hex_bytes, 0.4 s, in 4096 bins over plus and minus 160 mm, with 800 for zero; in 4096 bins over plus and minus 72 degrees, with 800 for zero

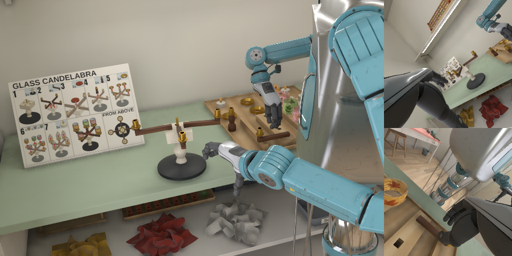R 216 670 1374, 0 100 1, 27 1 -96, 26, tips 15 26 124, 21 67 126, 4 67 125. L 30 590 949, -31 84 44, 49 54 -68, 96, tips 15 12 123, 21 -106 124, 4 -106 125. Base. Camera 763, -3 44 90, 100 8 0

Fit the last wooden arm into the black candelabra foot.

8057FF854800800800B9D800800800800800800800800800800800800800800800000800800800800800800800800800800800800
